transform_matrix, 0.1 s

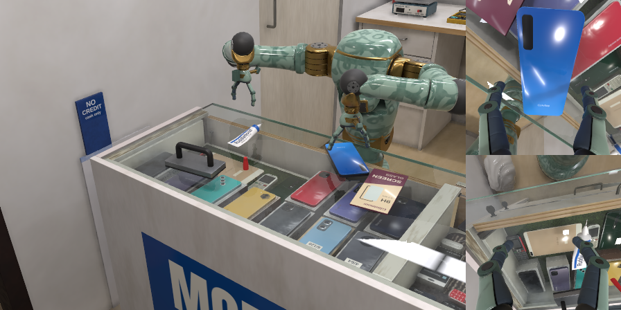R 352 -254 73, 4 1 -100, 11 99 2, 68, tips 0 -41 97, 0 39 97. L 395 124 45, 0 0 -100, 69 -73 0, 83, tips 0 50 96, 0 -49 97. Camera 1450 636 652, -67 -57 -48, -63 77 -4
right matrix: -0.993 0.109 0.044 0.352 0.109 0.994 0.011 -0.254 -0.043 0.016 -0.999 0.073; gripper: 0.068; thumb: 0.000 -0.041 0.097; index: 0.000 0.039 0.097
left matrix: 0.727 0.686 0.000 0.395 0.686 -0.727 0.000 0.124 0.000 0.000 -1.000 0.045; gripper: 0.083; thumb: 0.000 0.050 0.096; index: 0.000 -0.049 0.097

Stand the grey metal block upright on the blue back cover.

right matrix: -0.932 0.334 0.143 0.396 0.341 0.940 0.027 -0.244 -0.126 0.074 -0.989 0.079; gripper: 0.053; thumb: 0.000 -0.033 0.096; index: 0.000 0.029 0.097
left matrix: 0.727 0.687 0.001 0.395 0.687 -0.727 -0.001 0.137 0.000 0.001 -1.000 0.064; thumb: 0.000 0.049 0.096
